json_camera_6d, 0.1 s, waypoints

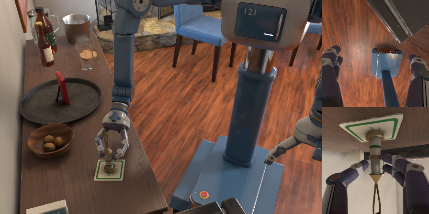R -169 153 991, -15 89 -43, 99 11 -12, 26, tips 0 -22 145, 12 20 146, -12 22 147. L 324 144 690, 0 80 60, -90 -27 35, 126, tips 0 75 145, 12 -74 147, -12 -74 147. Camera 781, 0 -80 -60
{"right": {"position": [-0.169, 0.153, 0.991], "rotation": [0.060, 0.446, 0.893, 0.987, 0.108, -0.120], "gripper": 0.026, "thumb": [0.000, -0.022, 0.145], "index": [0.012, 0.020, 0.146], "middle": [-0.012, 0.022, 0.147]}, "left": {"position": [0.324, 0.144, 0.690], "rotation": [-0.440, 0.537, -0.720, -0.898, -0.266, 0.350], "gripper": 0.126, "thumb": [0.000, 0.075, 0.145], "index": [0.012, -0.074, 0.147], "middle": [-0.012, -0.074, 0.147]}}

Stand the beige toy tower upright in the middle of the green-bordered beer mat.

{"right": {"position": [-0.168, 0.150, 0.994], "rotation": [0.051, 0.443, 0.895, 0.987, 0.113, -0.112], "gripper": 0.041, "thumb": [0.000, -0.033, 0.145], "index": [0.012, 0.032, 0.146], "middle": [-0.012, 0.033, 0.147]}, "left": {"position": [0.324, 0.145, 0.690], "rotation": [-0.440, 0.535, -0.721, -0.898, -0.266, 0.350], "gripper": 0.126, "thumb": [0.000, 0.075, 0.145], "index": [0.012, -0.074, 0.147], "middle": [-0.012, -0.074, 0.147]}}
